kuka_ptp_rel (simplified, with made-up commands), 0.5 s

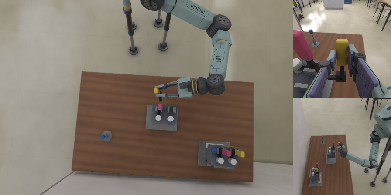R joints -65 78 66 97 41 81 59, 697 -36 224, -7 -92 -40, -100 8 -2, 22. Torso joints 618. Base. Camera 825 -119 1146, -12 2 -99, 13 99 0

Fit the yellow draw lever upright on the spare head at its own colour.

PTP_REL {A1 1.43, A2 -3.08, A3 -3.14, A4 -13.07, A5 -8.28, A6 6.60, A7 5.71}
GRIP(0.0)
